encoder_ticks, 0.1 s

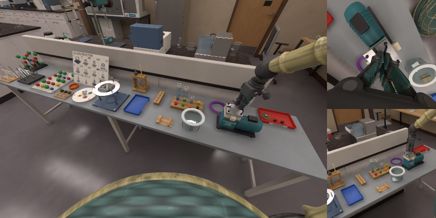R joints 157 36 -5 115 -44 -40 -3, 636 -452 208, 7 3 -100, -30 95 1, 4. Torso joints 622. Base. Head 0 46. Camera 131 0 691, 70 0 -72, 0 -100 0
3830,2452,1994,3354,1545,1589,2009,4,622,0,0,2048,2049,2570

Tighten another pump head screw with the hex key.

3818,2377,1934,3347,1640,1636,2239,0,622,0,0,2048,2049,2570
